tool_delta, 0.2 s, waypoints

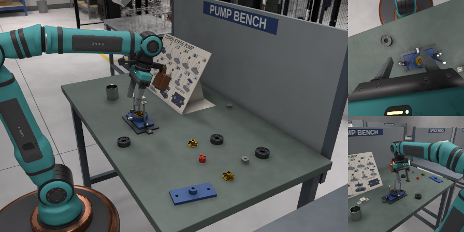R -161 550 1185, -31 94 -15, -44 0 90, 72. Camera 694, 0 47 88, 100 0 0

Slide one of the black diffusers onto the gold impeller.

R527457536498500506500
